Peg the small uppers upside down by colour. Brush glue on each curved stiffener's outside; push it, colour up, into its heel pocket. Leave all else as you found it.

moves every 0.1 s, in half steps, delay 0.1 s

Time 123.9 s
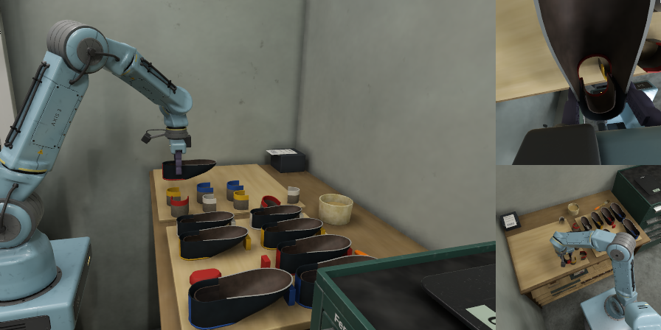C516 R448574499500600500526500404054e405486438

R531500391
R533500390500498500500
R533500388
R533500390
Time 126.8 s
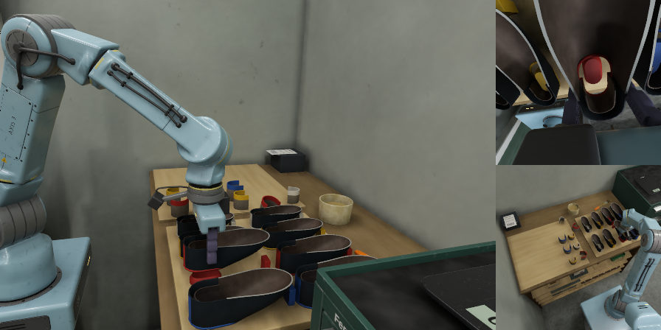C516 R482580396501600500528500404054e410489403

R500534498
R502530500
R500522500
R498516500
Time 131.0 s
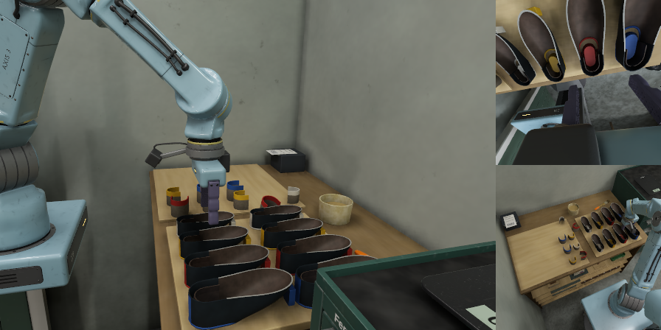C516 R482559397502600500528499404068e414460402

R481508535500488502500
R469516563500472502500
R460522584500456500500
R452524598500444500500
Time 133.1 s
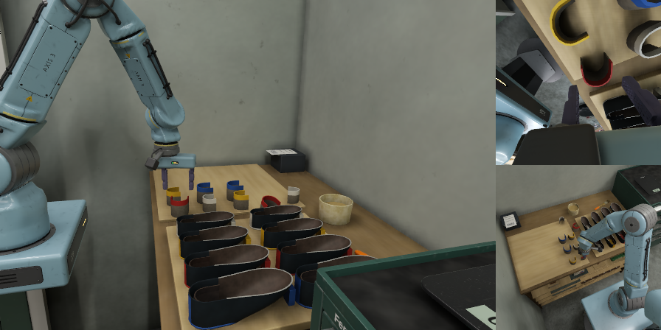C516 R447578469500600500600500504059e418460430

R504536508
R508538508
R510526504
R506514502
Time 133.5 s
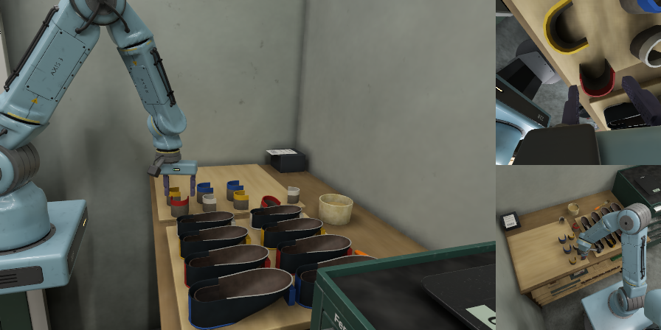C516 R448584470500600500600500504059e424464434

hold
hold
R500500500500500500484
hold
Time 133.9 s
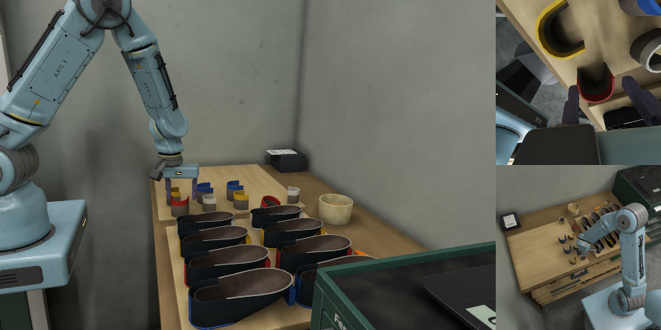C516 R449585470500600500600500504059e424465434

hold
hold
hold
R500500500500500500495
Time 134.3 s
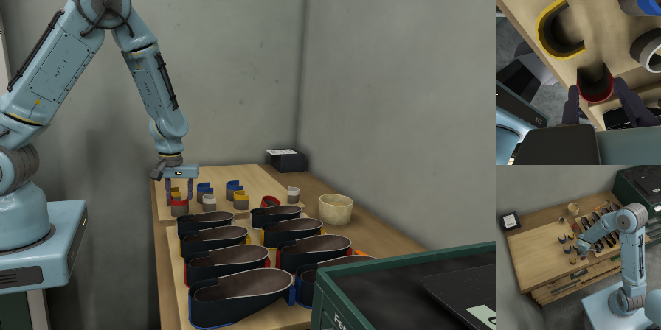C516 R449585470500600500600500504047e424465434

hold
hold
R500486500
R500468500e485488477
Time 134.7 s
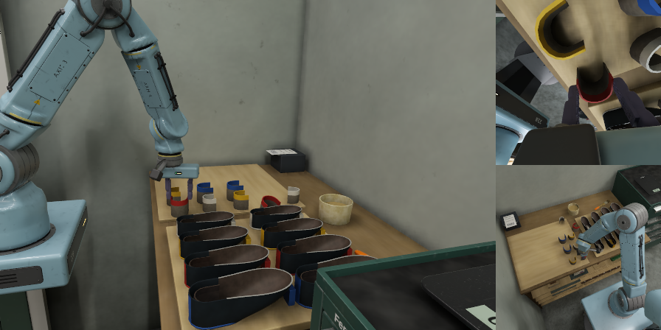C516 R449584470500600500600500504047e424464433

R502446500e471478469
R506432504
R523436515500508502500
R545450528500518502500
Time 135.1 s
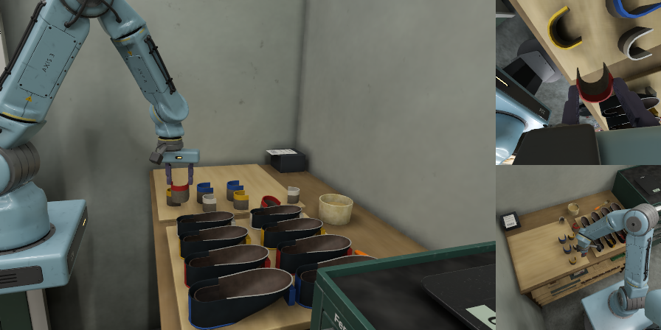C516 R450573471500600500600500503047e418460429

R574470545500532500500
R595488558500546498500
R605498566500554500500
R609500567500560500500
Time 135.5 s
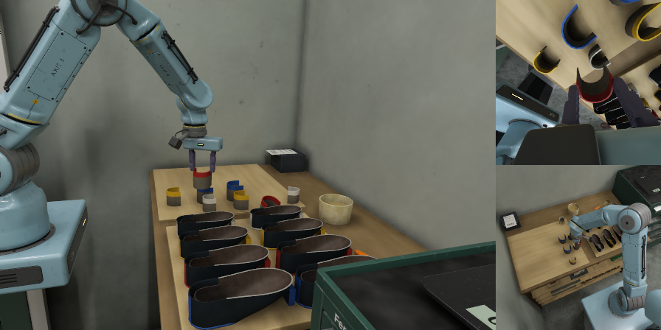C516 R467567481499600500597501475047e423463432

R609502567500562498500
R609502567500560498500
R603500566500558498500
R597500562500554498500
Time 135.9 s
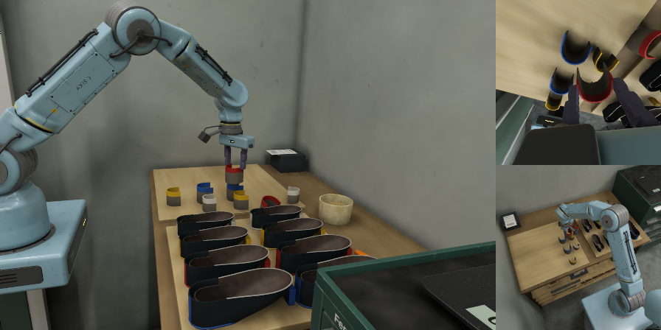C516 R493567498499600501572501431047e439480448

R589506556500546498500
R580514549500540498500
R570522543500530498500
R558536538500518500500
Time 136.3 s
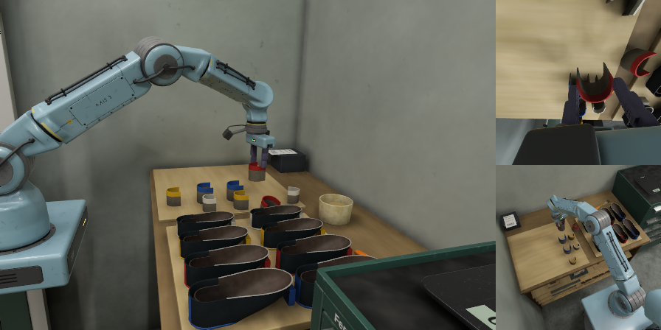C516 R509569507500600500550500413047e446493458

R543546528500510500500
R529538517
R514530509
R506536504
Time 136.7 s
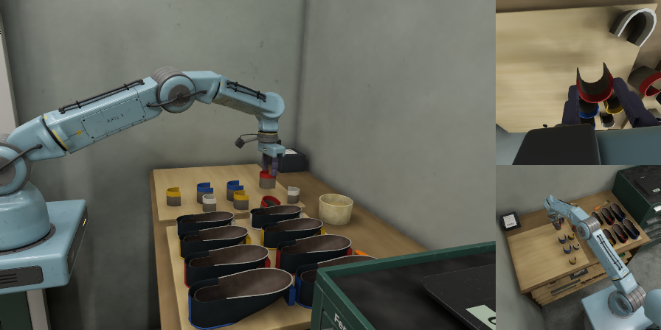C516 R517577513500600500544500410047e452510466

R502540500
R500534500
R500520500
hold
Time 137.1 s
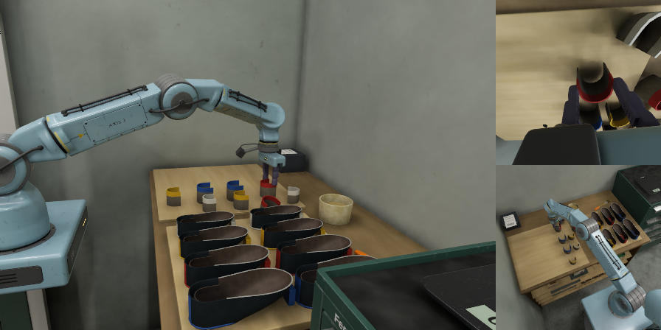C516 R518585513500600500544500410047e453514467

hold
R500500500500500500513
R500498500
R500498502
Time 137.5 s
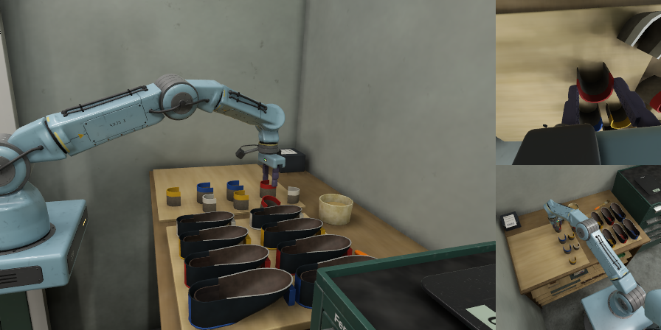C516 R518585513500600500544500410051e453514467

R498498504
R498498502
R500498500
hold
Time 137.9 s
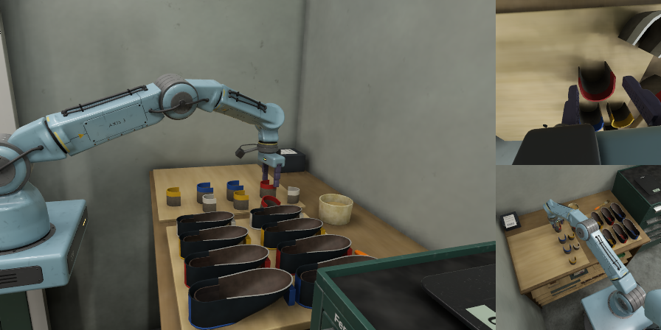C516 R518585513500600500544500410060e453514467

hold
R498488504
R496476506
R498466504
R502464500500502498491
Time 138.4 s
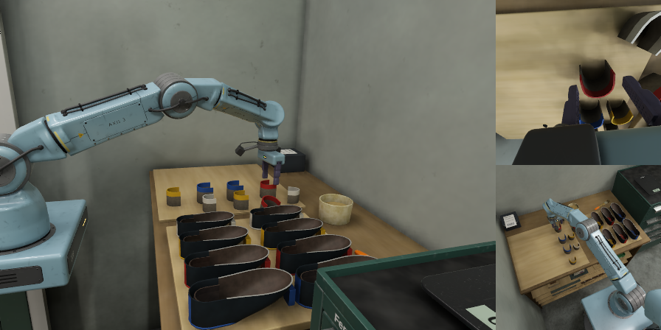C516 R517581514500600500544500410060e452513468

R512476491502512494500
R525490481501526488500
R549496468503544480500
R567496465505558472500e507498486
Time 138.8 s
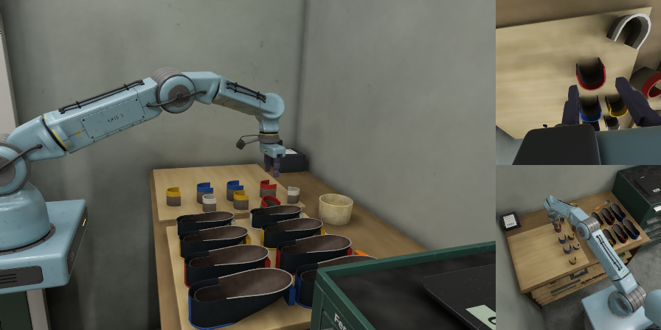C516 R520577512505600501535499406051e451510466

R575504469505558472500
R575514479503550478500
R558516489501532486500
R536512494502516490500
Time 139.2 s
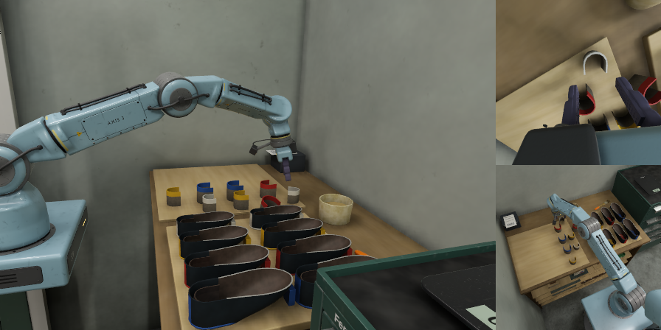C516 R535578505523597498494499400051e454515466

R516504497
R506502500500502498500
hold
hold
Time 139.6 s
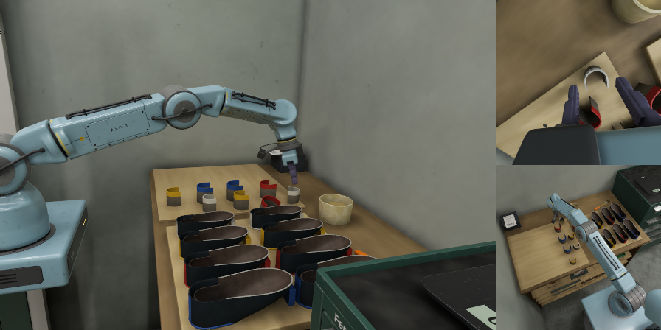C516 R540579505527596497487500401051e455521467

hold
R492518496
R484534493
R486536491500498500500
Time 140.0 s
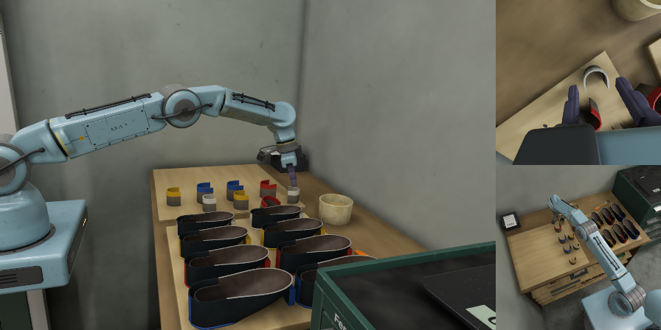C516 R539582504527596496487500401051e455520467

R492530492
R496520496
hold
hold
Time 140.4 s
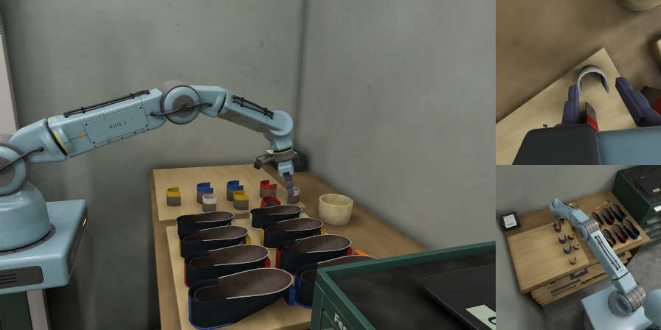C516 R538588503527596497487500401051e455517465

R500498500500500502484
hold
hold
hold
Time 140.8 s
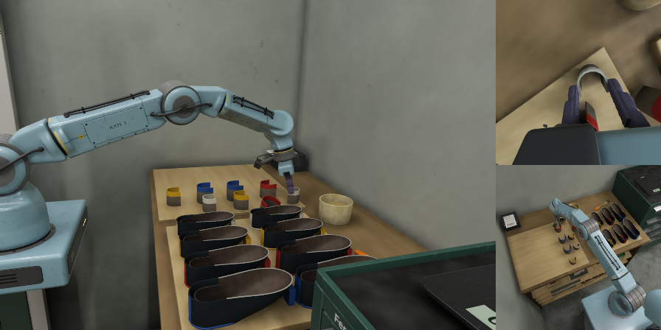C516 R537587503527596497487500401040e455518465

hold
R500500500500500500494
hold
hold
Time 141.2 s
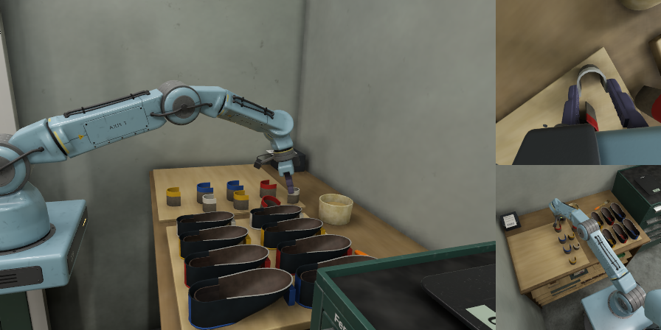C516 R537587503527596497487500401039e455518465

R500488500
R500472500
R500448500
R498434500500504498500
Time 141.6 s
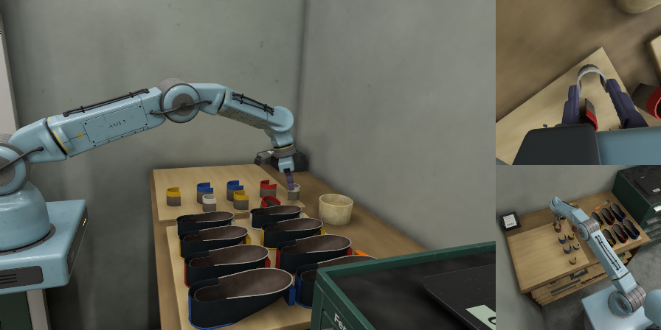C516 R537583503527596497487500401039e455516465

R490436504504514498500
R480444509508528500500
R471466513514548499500
R463482516518566497500
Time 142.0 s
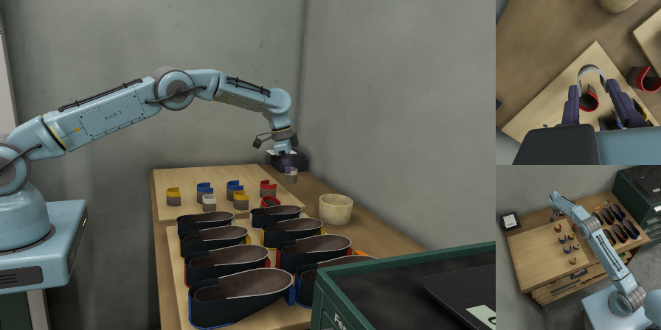C516 R535570504527596497472505404039e451509466

R459494518518576499500
R459498516518582503500
R461502516516584507500
R459500516513582511500
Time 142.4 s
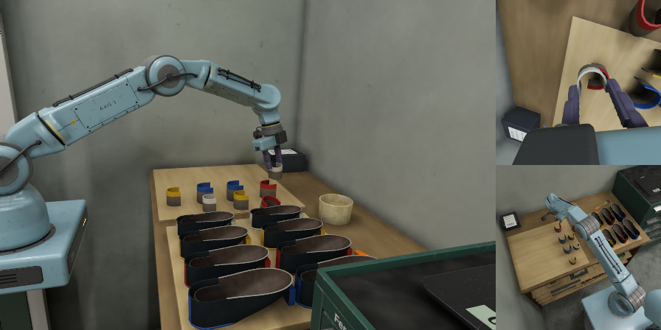C516 R525569509522597495419516444039e444501471

R457502514509582514500
R454500512507584516500e495508516
R452500512505584516500
R454500510501584516500
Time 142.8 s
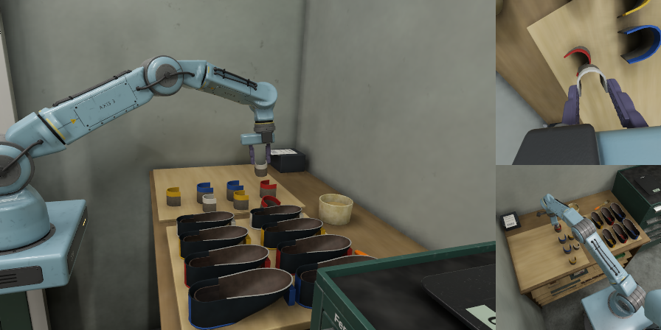C516 R516569511508599491400508495039e443502474

R455500514495584516500
R457502516493582514500
R459510518491578512500
R461520518489570513500
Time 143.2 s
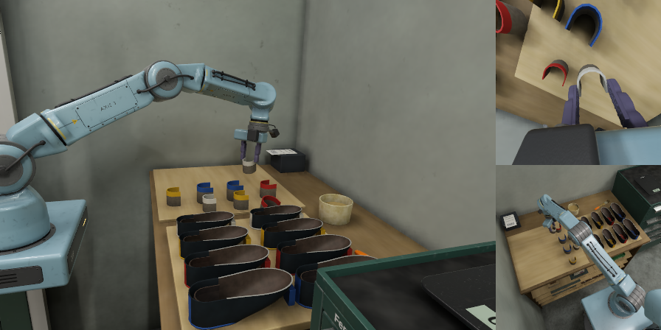C516 R505570515488599488421498561039e441507480

R465536520488556511500
R469544519490544506500
R477538515492530504500
R486530509496518502500
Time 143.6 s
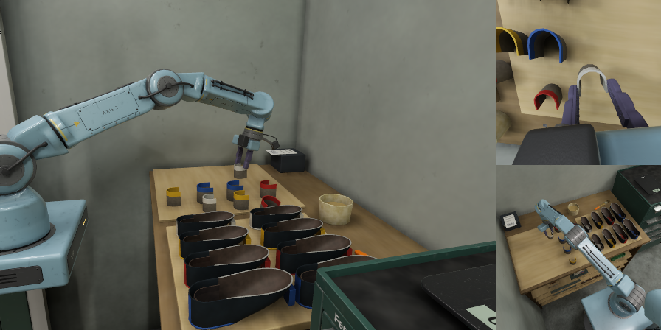C516 R499577518478597487445499583039e441512484

R492534504498508502500
R498540502
R500536500500500500500
R500524500
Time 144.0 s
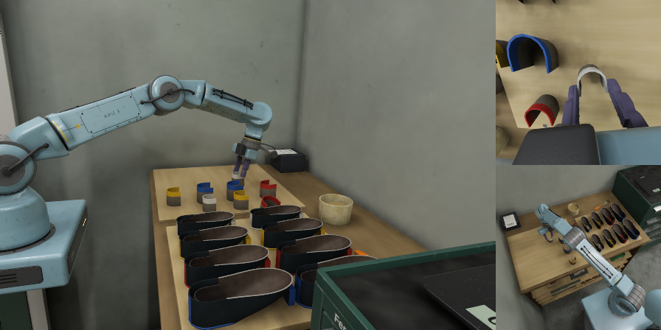C516 R497585519476596486450500586039e441516485

R500510500
hold
hold
hold
R500498500500500500512
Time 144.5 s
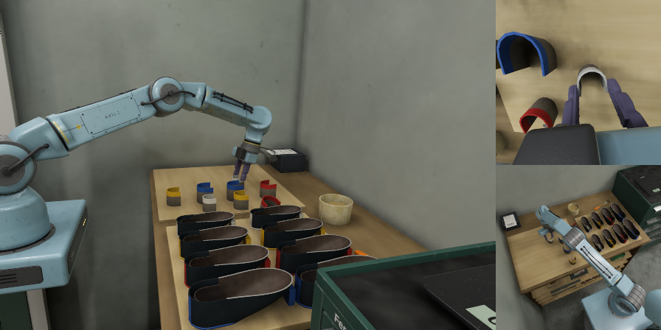C516 R497587519476596487450500586039e441517486

hold
R502498498
R502498498
hold
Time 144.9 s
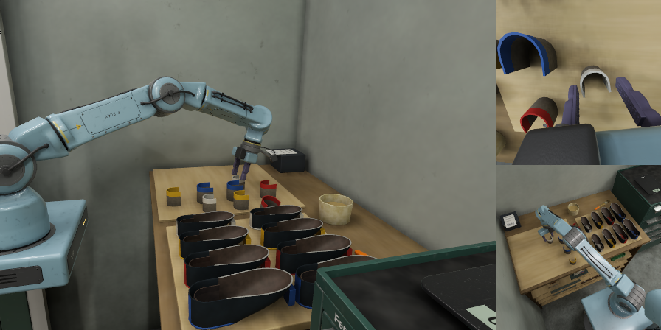C516 R497587519476596487450500586051e441517486

hold
hold
R502488496
R504474494
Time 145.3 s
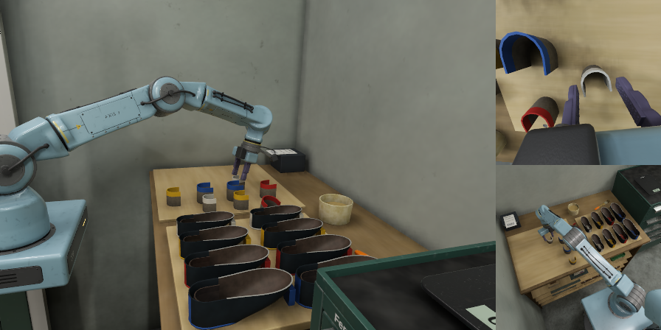C516 R498586519476596487450500586051e441517486

R504464494
R502464496500500500508
R508472490504494500500
R515482477512484499500
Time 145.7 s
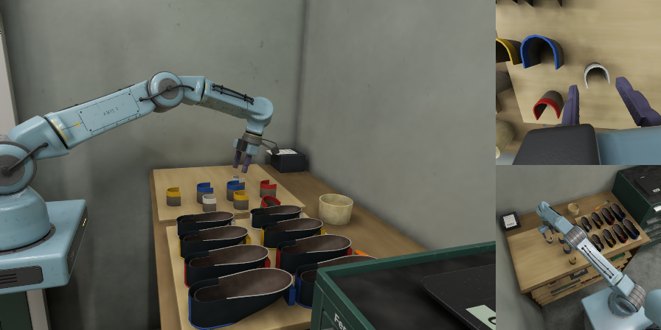C516 R498579518477596487449499586051e441513484

R524488461522466499500
R532488451530452499500e517454441
R536494444536440494500e523452429
R538500444540434492500e525458421
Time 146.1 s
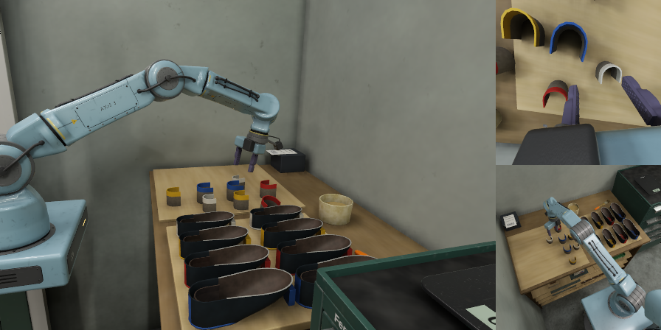C516 R504576509480598498427486567059e443505476

R538500442540430488500e527468419
R539500440535428486500e529480419
R537498440531426485500
R539500438525424485500
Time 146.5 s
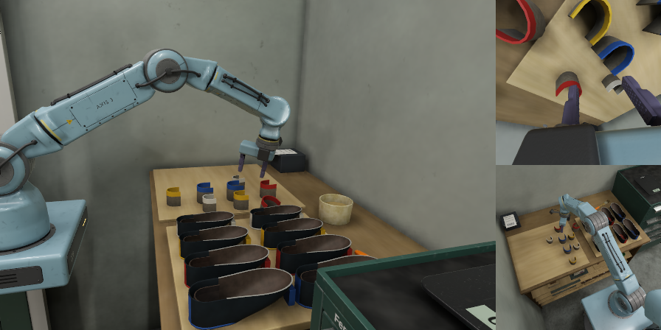C516 R514576494486597519402484507059e450498454

R539502436519426485500
R539506438515430485500
R535508440511442487500
R532512447508458490500
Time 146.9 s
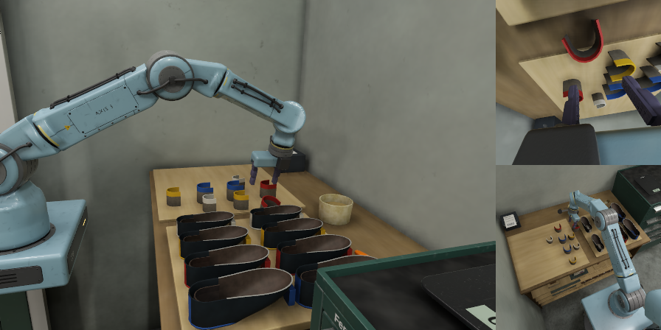C516 R522577480486596523410497457059e456502442

R524512461504474494500
R515508475500488498500
R506506490500496498500
R502502496
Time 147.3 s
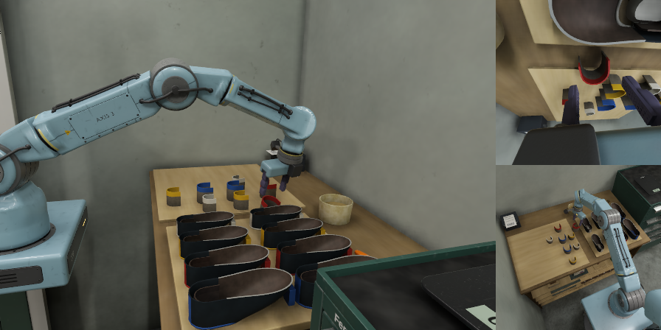C516 R526579474486596523416501445059e459505439

hold
hold
hold
R500520502
R500540502
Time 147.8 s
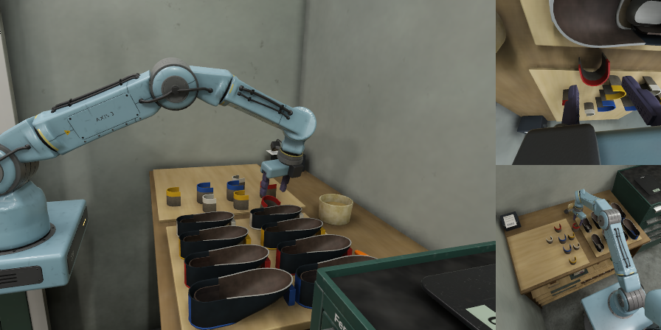C516 R526579474487596523416501446059e459505438

R496542500
R494530498500498500500
R496514498
R498506500
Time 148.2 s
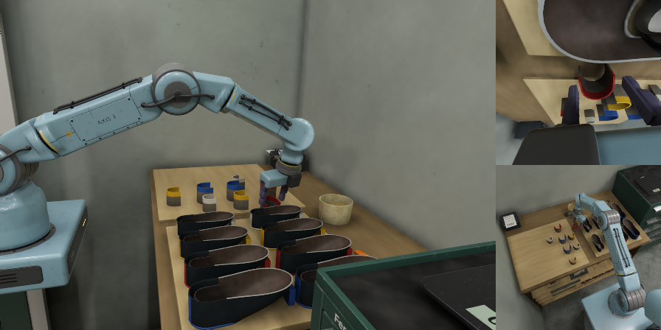C516 R525587474486596523416501445059e460508438

hold
R500500500500500500484
hold
hold
hold
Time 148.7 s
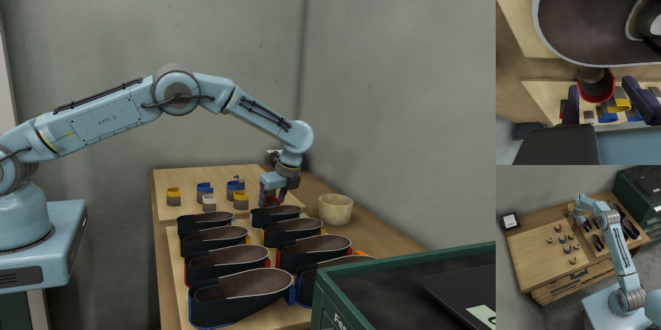C516 R525587474486596523417501445059e460508438

hold
hold
hold
hold
